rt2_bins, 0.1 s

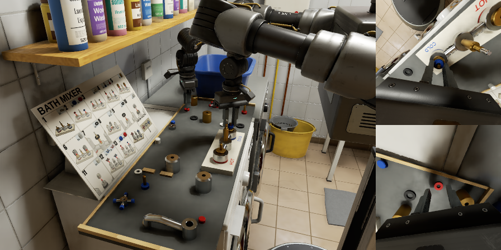R 640 -282 898, 0 0 -100, 50 -87 0, 38. L 409 -67 938, 0 0 -100, 80 60 0, 22. Base. Camera 275 831 1407, 27 -84 -47, -95 -31 -1

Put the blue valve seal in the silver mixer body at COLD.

0 128 128 128 128 128 128 166 128 128 126 128 128 128 222 128 128 128
